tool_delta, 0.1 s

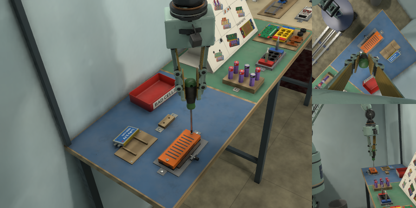R 52 573 751, 0 100 0, -100 0 0, 31. Base. Camera 771, -5 63 77, 100 8 0

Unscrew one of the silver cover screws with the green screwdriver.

R499501503500500458469 B500500500
